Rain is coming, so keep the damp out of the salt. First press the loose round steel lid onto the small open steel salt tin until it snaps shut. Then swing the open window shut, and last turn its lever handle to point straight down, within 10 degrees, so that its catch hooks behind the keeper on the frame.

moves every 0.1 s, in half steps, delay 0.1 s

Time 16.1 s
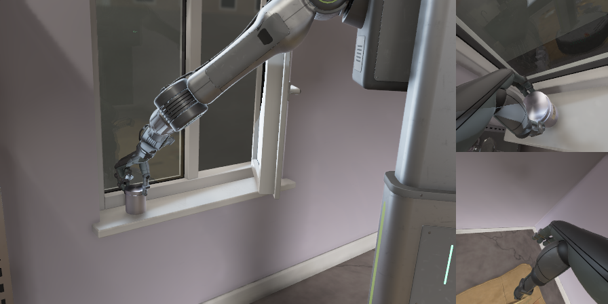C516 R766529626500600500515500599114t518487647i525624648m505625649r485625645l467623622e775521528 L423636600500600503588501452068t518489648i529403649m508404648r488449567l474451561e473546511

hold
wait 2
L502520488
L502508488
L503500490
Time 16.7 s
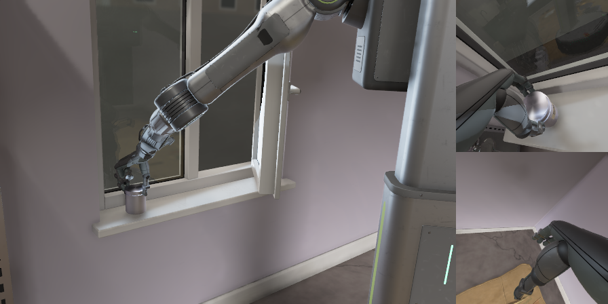C516 R766529627500600500515500599114t518487647i525624648m505625649r485625645l467623622e774521528 L423637600500600503587501452067t518489648i529403649m508404648r488449567l474451561e473546511

L505494489
R503500496 L505490491
L505488493
L503488496
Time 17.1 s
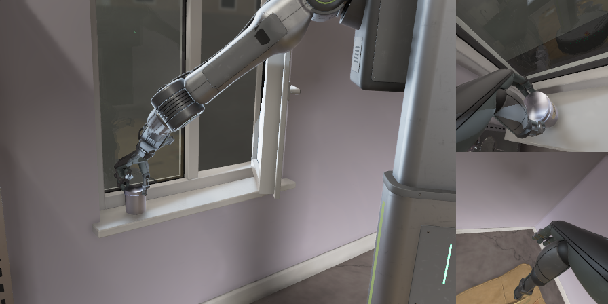C516 R765529627500600499515500599114t518487647i525624648m505625649r485625645l467623622e775521528 L423636599501600502588500452068t518489648i529403649m508404648r488449567l474451561e472545509

hold
hold
hold
hold
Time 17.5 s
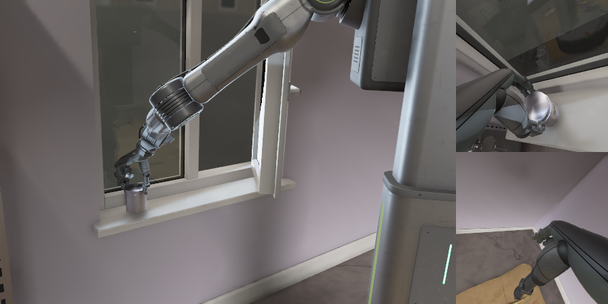C516 R766529627500600499515500599114t518487647i525624648m505625649r485625645l467623622e775521528 L423635599501600502588500452068t518489648i529403649m508404648r488449567l474451561e471544509

hold
L502496498
hold
hold
L501496496
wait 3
L502502498
L502506498
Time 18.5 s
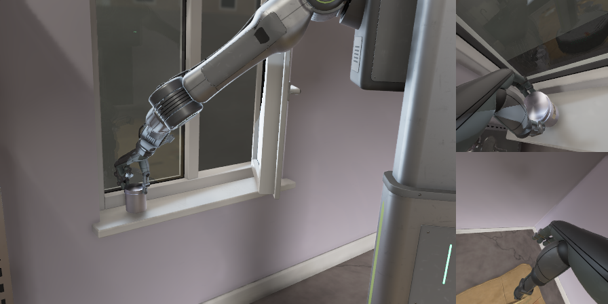C516 R765529627500600499515500599114t518487647i525624648m505625649r485625645l467623622e775521528 L423634599501600502588500452068t518489648i529403649m508404648r488449567l474451561e471544509

L504508498
L504508498
hold
L502502498
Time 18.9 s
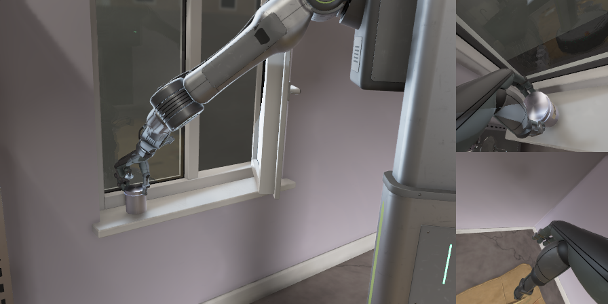C516 R765529627500600499515500599114t518487647i525624648m505625649r485625645l467623622e775521528 L423636599501600502588500452068t518489648i529403649m508404648r488449567l474451561e472544509

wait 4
Lt501470496i498515499m500513498
Lt500490500i499505500m500505500
Lt500501500i500499500m500499500
hold
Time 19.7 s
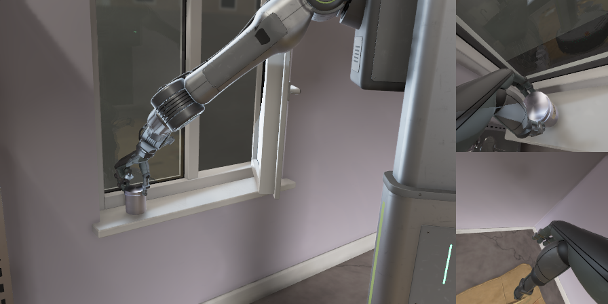C516 R766529627500600500515500599114t518487647i525624648m505625649r485625645l467623622e775521528 L423636599501600502588500452068t518489648i529402649m508403648r488449567l474451561e472545509

Li500499500m500499500
Lt500499500i500499500m500499500
Lt500502500i500497500m500497500
Lt500506500i500493500m500493500r500501502l500501502
Lt500508500i499491500m500490501r500504504l501503504
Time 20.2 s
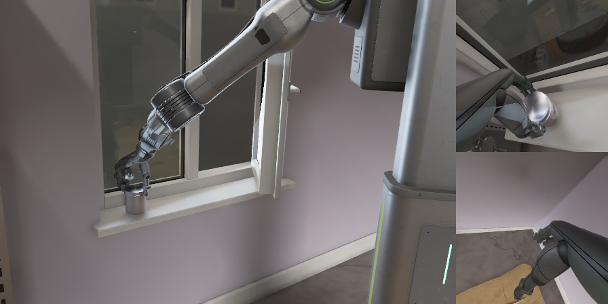C516 R765529627500600500515500599114t518487647i525624648m505625649r485625645l467623622e775521528 L423636599501600502588500452073t518492648i529400649m508401648r488449567l474451561e472545509

Lt500508500i499490500m500489501r500502507l501502506
Li499492500m500491500r500501504l500501503
Li500496500m500496500r500500503l500500502
Lr500500502l500500502
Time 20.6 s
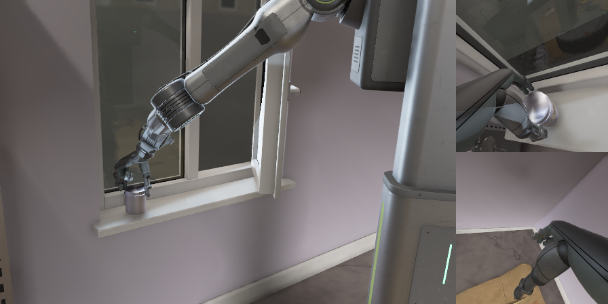C516 R765529627500600500515500599114t518487647i525624648m505625649r485625645l467623622e775521528 L423636599501600502588500452095t518501648i528388649m508388649r488452573l474453566e472545509

hold
Lr500500502l501500502
Lr500500502l501500502
L502496498r500500502
Lr500500503l500500502
L502494498
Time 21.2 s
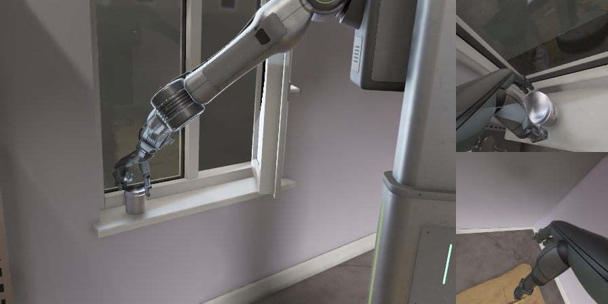C516 R766529627500600500515500599114t518487647i525624648m505625649r485625645l467623622e775521528 L423636599501600502588500452096t518502648i528387649m508388649r488452577l475453569e472545509

L501486496
L503474496
L506454497
L516438500500504502500
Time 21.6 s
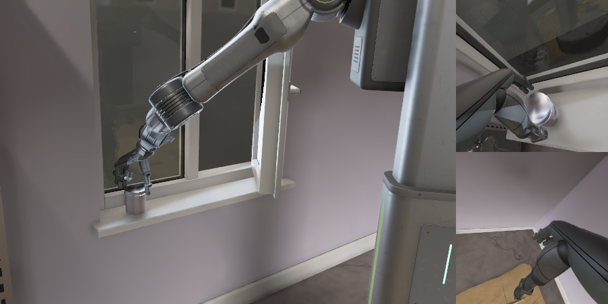C516 R765529627500600499515500599114t518487647i525624648m505625649r485625645l467623622e775521528 L423634599501600502588500452096t518502648i528387649m508388649r488452579l474453571e471544509

L545436506502516502500
L580446510502530504500
L610466512502540504500
L630484512503546506500
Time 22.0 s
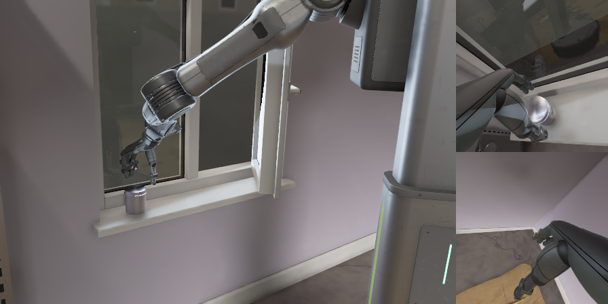C516 R765529627500600499515500599114t518487647i525624648m505625649r485625645l467623622e775521528 L430624601499600503583502444096t518501648i528387649m508388649r488452579l474453571e467539503

L640496507503550506500
L645502502503550506500
L647502496505550505500
L650500489505548505500
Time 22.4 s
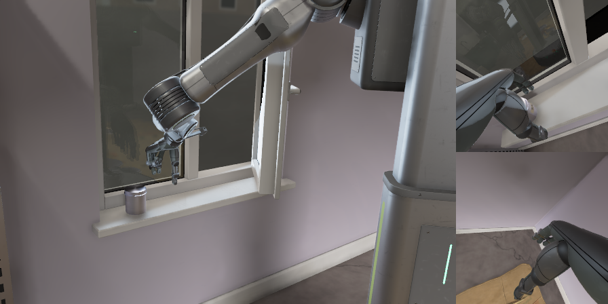C516 R766529627500600499515501599114t518487647i525624648m505625649r485625645l467623622e775521528 L455623602496600505562506422096t518501648i528387649m508388649r488452579l474453571e472544495

L649496485507548505500
L649492484507546505500
L649486482509546505500
L646482478509544507500
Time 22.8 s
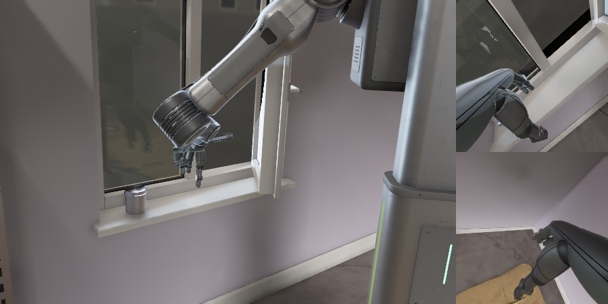C516 R766529627500600499515500599114t518487647i525624648m505625649r485625645l467623622e775521528 L476623601494599509542511410096t518501648i528387649m508388649r488452579l474453571e477550489

L646478474509544507500
L644474472509542507500
L643470468511542507500
L641466466511540509500
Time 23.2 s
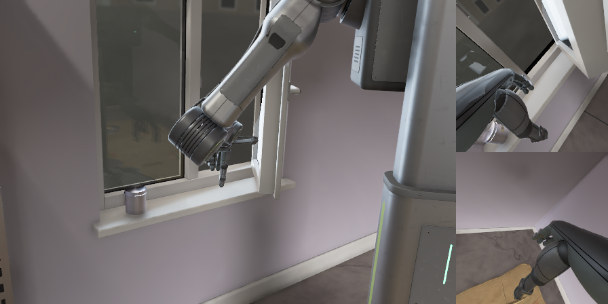C516 R766529627500600499515500599114t518487647i525624648m505625649r485625645l467623622e775521528 L499619598493599516519517403096t518501648i528387649m508388649r488452579l474453571e487557480

L641462464513538508500
L638458463513538508500
L637452465515538508500
L633446469515538508500
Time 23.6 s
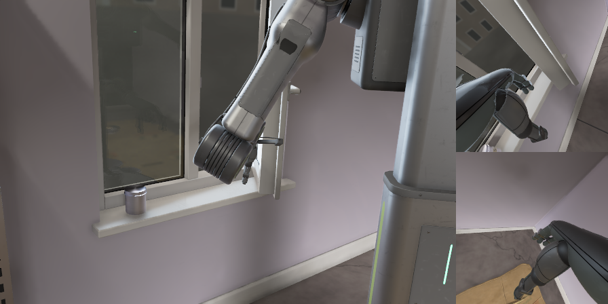C516 R766529627500600499515500599114t518487647i525624648m505625649r485625645l467623622e775521528 L521612593491597524497524403096t518501648i528387649m508388649r488452579l474453571e501565471

L632440480517536508500
L632436490519534508500
L629432502521534507500
L623428515521532509500
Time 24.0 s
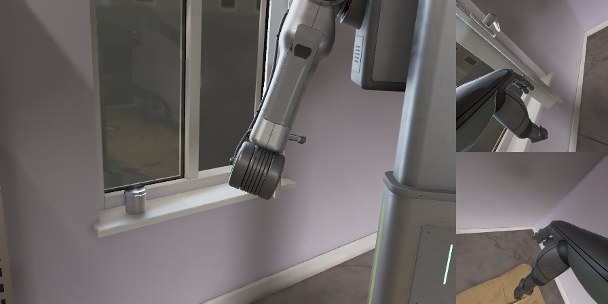C516 R766529627500600500515500599114t518487647i525624648m505625649r485625645l467623622e775521528 L542602591491593535477532408096t518502648i528387649m508388649r488452579l474453571e520572465

L600424540526526511500
L571422568528516513500
L539424588530506514500
L512428593528498517500
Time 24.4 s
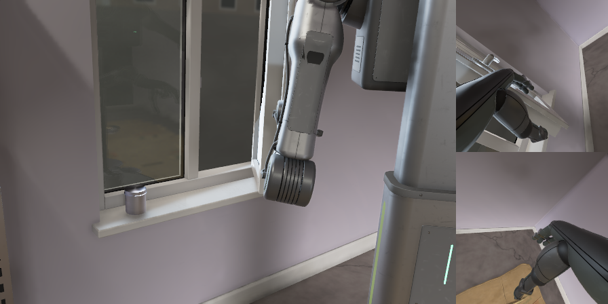C516 R766529627500600500515500599114t518487647i525624648m505625649r485625645l467623622e775521528 L557590599490587549462542418096t518501648i528387649m508388649r488452579l474453571e538578469

L482442569523492521500
L457456540517486522500
L427472515512478517500
L404484504509470509500
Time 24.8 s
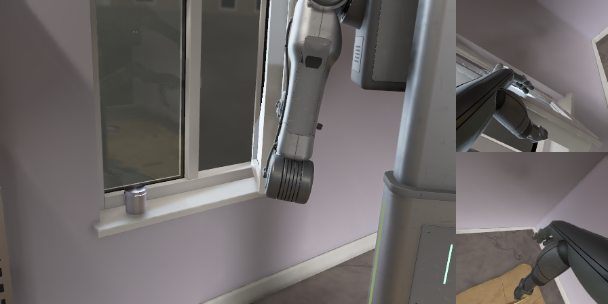C516 R765529627500600499515500599114t518487647i525624648m505625649r485625645l467623622e775521528 L553580610479579558461547421096t518501648i528387649m508388649r488452579l474453571e540581480

L386492506508466503500
L376498511510464499500m497500500
L377500519510462497500m497500500
L380502527511462495500
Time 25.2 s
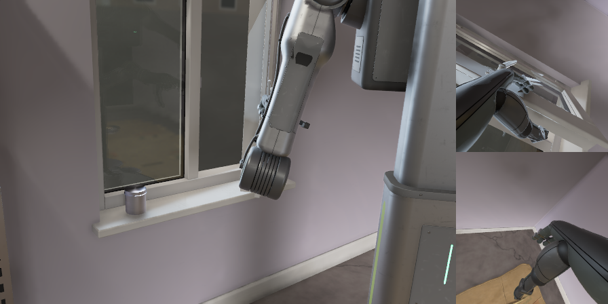C516 R765529627500600500515500599114t518487647i525624648m505625649r485625645l467623622e775521528 L535579612468576556475550417096t518501648i528387649m509387649r488452579l474453571e525578480

L386500538513464492500m498501500
L387502548513466492500
L390500558513468492500
L393498566515470492500
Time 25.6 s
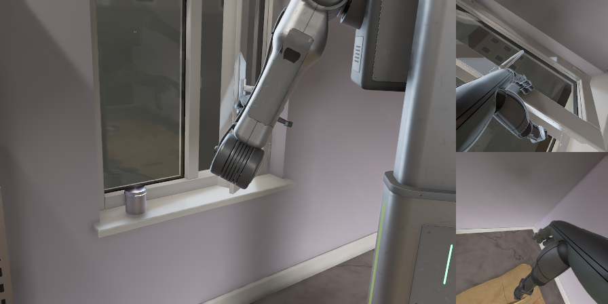C516 R766529627500600500515500599114t518487647i525624648m505625649r485625645l467623622e775521528 L515579618461574554493556418096t518501648i528387649m507387649r488452579l474453571e510573485

L400496575517472490500
L407494580517474490500
L416492583517474488500m500499500
L424488582519476488500
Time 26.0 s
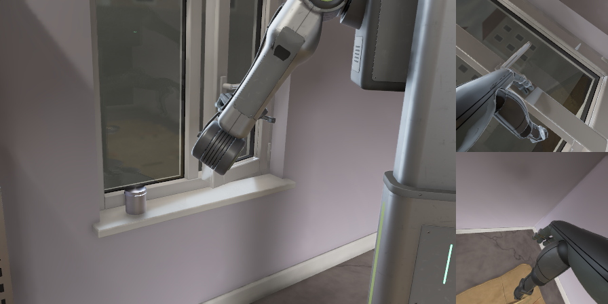C516 R765529627500600500515500599114t518487647i525624648m505625649r485625645l467623622e775521528 L499578630457572554508563423095t518501648i528387649m507389649r488452579l474453571e498568496

L439486574519480488500
L453488562519484488500m500498500
L469490546517486490500
L484492530513490492500m501500500
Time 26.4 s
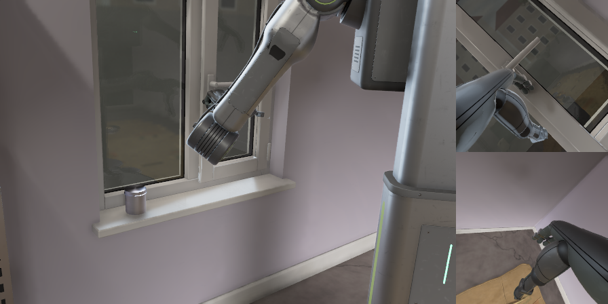C516 R765529627500600499515500599114t518487647i525624648m505625649r485625645l467623622e775521528 L488577642457570556522569431096t518501648i528387649m507387649r488452579l474453571e494565508

L494494517
hold
Lm500495500
Li499496499m500494500
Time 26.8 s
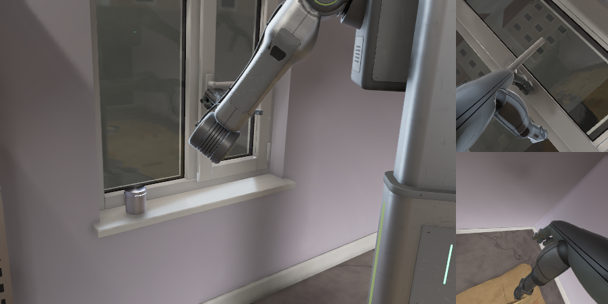C516 R766529626500600500515500599114t518487647i525624648m505625649r485625645l467623622e775521528 L487575645456568559525572435092t518501648i529391650m507392649r488452579l474453571e495566511

Li499495499m500493500
Li499494499m500492500
L502500498t500495500i500501499m500503500
L509496491500500498500t500491500i500505499m500507500
L524490481502500498500t500489500i500509500m500511500
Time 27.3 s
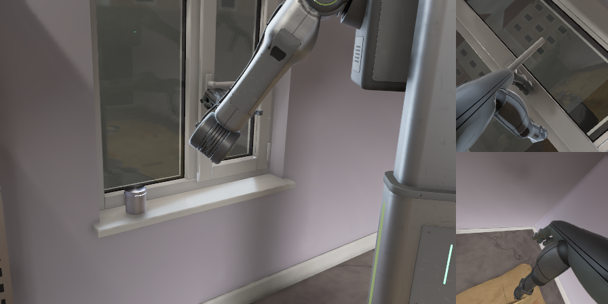C516 R766529627500600500515500599114t518487647i525624648m505625649r485625645l467623622e775521528 L487575645456568559525572436089t518499648i528391649m507393649r488452579l474453571e495566511

L542484465504500498500t500488500i500511500m500512500
L561470452506500497500t500489500i500511500m500505500
L576456444510500497500t500490500i500505500m500504500
R503502496 L585438455515502494500t500496500i500505500m500503500
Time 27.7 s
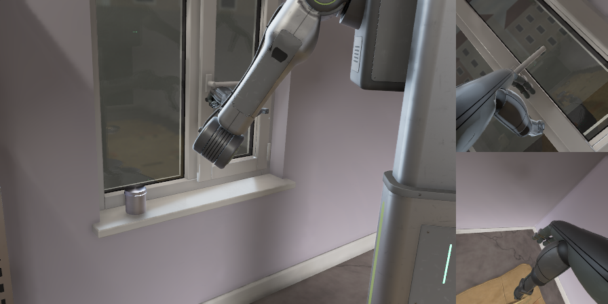C516 R766529627500600500515500599114t518487647i525624648m505625649r485625645l467623622e775521528 L495571639457567561527573438061t518484648i528405649m507404649r488452579l474453571e500569507

L584418479521502493500t500497500
L572404511523502491500t500495500i500505500m500503500r500500499
L556394543525502491500t499500500i500501500m500501500r499500500
L541400568525502491500t500497500i500502500m500502500r499500500
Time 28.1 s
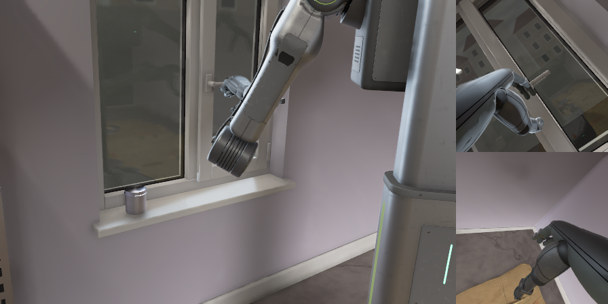C516 R766529627500600500515500599114t518487647i525624648m505625649r485625645l467623622e775521528 L506559638460562568529578445053t518480648i528409649m507408649r488452578l474453571e507573507

L526414583525502491500t500501500i500499500m500499500r500500501
L511448589521502493500
L495490587m500499500
L483526577508502497500
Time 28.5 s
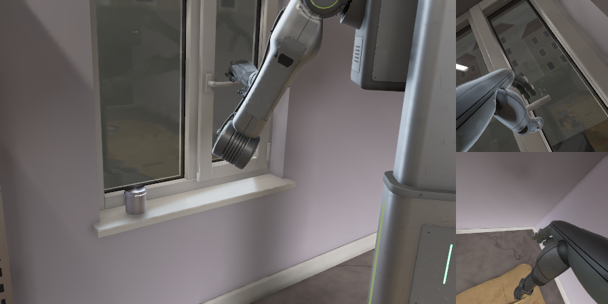C516 R765529627500600499515500599114t518487647i525624648m505625649r485625645l467623622e775521528 L510546652464555575532583455054t518480648i528408649m507408649r488452579l474453571e510572522

L480548563
L481554545500500502500
L487554524495500509500
L493548507488500518500
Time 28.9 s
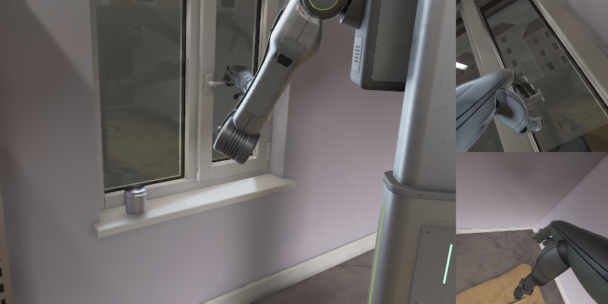C516 R765529627500600500515500599114t518487647i525624648m505625649r485625645l467623622e775521528 L507553663464553577532584456054t518480648i528408649m507408649r488452579l474453571e510571529

L496542497483500522500
L491546493479500527500r500501499
L487548494477500527500r500501499
L483550494473500529500
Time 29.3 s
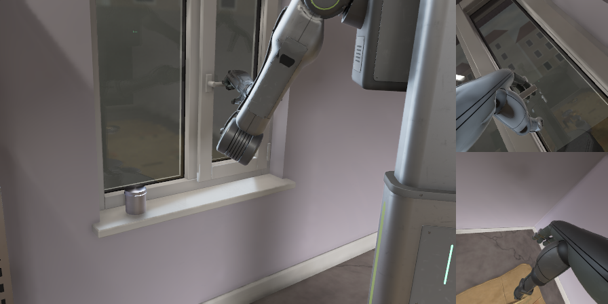C516 R766529626500600500515500599114t518487647i525624648m505625649r485625645l467623622e775521528 L506557662456554572521584450056t518480648i528406649m507408649r488451580l474453571e512572528

L479554491472500532500r500501498
L474554489470502534500i500505500
R502500498 L472556485468502536500
L468554484468502536500i500506500r500502498
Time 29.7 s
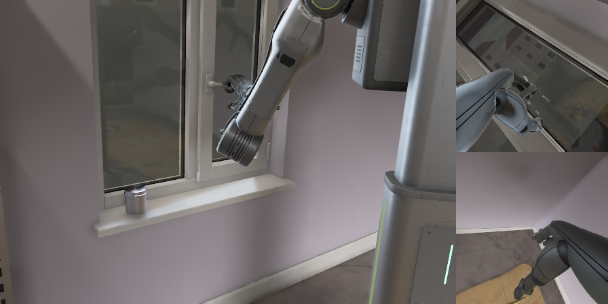C516 R766529627500600500515500599114t518487647i525624648m505625649r485625645l467623622e774521528 L504562660445554564505578438056t518480648i528405649m507408649r488451580l474453571e512572527

L465552480466500536500r501502497
L463548478466500536500i499507500
L463546474466500536500
L460542471468500536500
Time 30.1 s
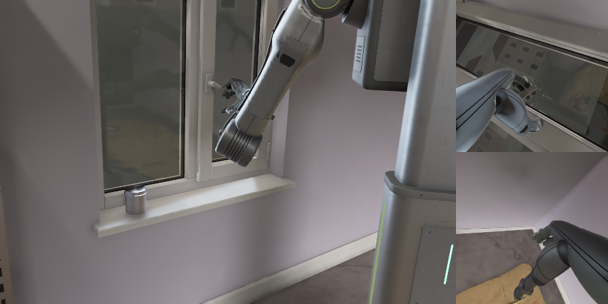C516 R766529627500600500515500599114t518487647i525624648m505625649r485625645l467623622e775521528 L500567658433550555489566426055t518480648i528406649m507408649r488452579l474453571e511572525

R498500498 L458538467468500536500i500506500
L457534465468498536500i500507500
L457530463468498536500
L455526463468498536500i499508500
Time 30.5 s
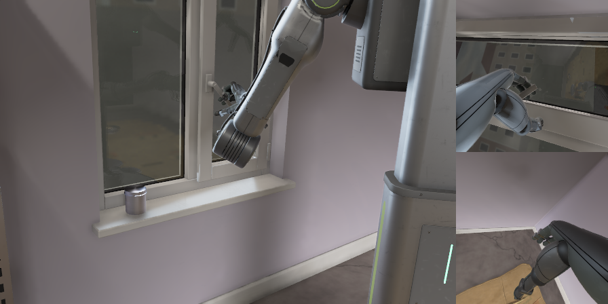C516 R766529627500600499515501599114t518487647i525624648m505625649r485625645l467623622e775521528 L495571654422543547476549416056t518480648i529406649m507408649r488452579l474453571e509572523

L455522461468500536500i498509500r500501498
L455518463468500536500
R503500494 L455514465468500536500i498511499
L456510467468500534500i498513499
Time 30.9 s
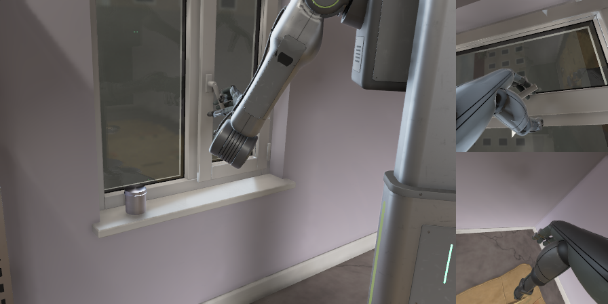C516 R766529627500600499515501599114t518487647i525624648m505625649r485625645l467623622e775521528 L489572648413530539467525409057t518480648i529404650m507408649r488453578l474453571e507571519

L456506467468500534500
R501500496 L458504467472498532500i498513498
R500500496 L462502470475498527500i498514498r500500499
L467502474480498521500
